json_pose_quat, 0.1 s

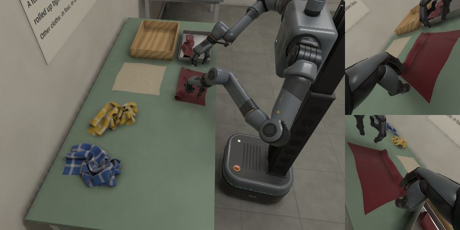R 499 -138 68, 9 5 -99, 80 60 10, 36, tips 17 21 123, 26 73 125, 6 73 125, -13 40 67. L 480 126 69, 10 -2 -99, -88 47 -10, 36, tips 17 -21 124, 26 -73 124, 6 -73 124, -13 -40 67. Base. Camera 361 1114 963, 16 -66 -73, -97 -24 1
{"right": {"position": [0.499, -0.138, 0.068], "rotation": [0.031, 0.447, 0.893, 0.041], "gripper": 0.036, "thumb": [0.017, 0.021, 0.123], "index": [0.026, 0.073, 0.125], "middle": [0.006, 0.073, 0.125], "ring": [-0.013, 0.040, 0.067]}, "left": {"position": [0.480, 0.126, 0.069], "rotation": [0.037, -0.516, 0.855, -0.036], "gripper": 0.036, "thumb": [0.017, -0.021, 0.124], "index": [0.026, -0.073, 0.124], "middle": [0.006, -0.073, 0.124], "ring": [-0.013, -0.040, 0.067]}, "base": [0.000, 0.000, 0.000]}

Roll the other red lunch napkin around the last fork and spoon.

{"right": {"position": [0.486, -0.134, 0.068], "rotation": [0.024, 0.384, 0.922, 0.034], "middle": [0.006, 0.073, 0.124], "ring": [-0.013, 0.040, 0.066]}, "left": {"position": [0.471, 0.123, 0.069], "rotation": [0.027, -0.447, 0.893, -0.032], "thumb": [0.017, -0.020, 0.124], "ring": [-0.013, -0.041, 0.067]}}
